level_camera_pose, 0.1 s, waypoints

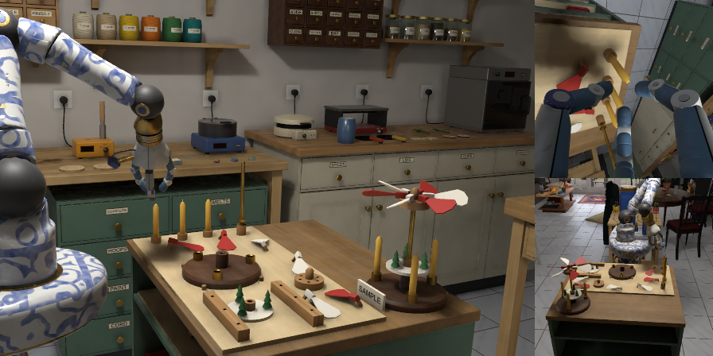R -265 361 1431, -3 89 45, -5 -45 89, 30, tips 0 -23 147, 20 12 147, -20 12 147. Base. Camera 519, 1 22 98, 100 -4 0
R434590608497589545495455589030t500500500i500500500m500500500 B500500500

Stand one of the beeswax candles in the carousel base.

R434591609496589545493455589030t500499500
